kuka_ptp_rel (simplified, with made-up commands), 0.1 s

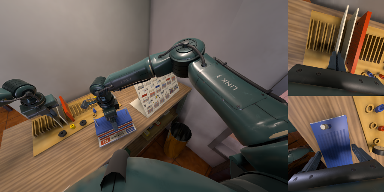R joints 102 -3 -114 81 -73 68 -27, 426 78 81, 0 0 -100, 96 27 0, 97. L joints 86 63 -94 93 -106 75 64, 520 389 87, 22 14 -97, 51 -86 0, 3. Torso joints 418. Base. Camera 111 -18 503, 73 -16 -67, -21 -98 0

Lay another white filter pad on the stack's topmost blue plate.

R: GRIP(103.4)
L: GRIP(0.3)
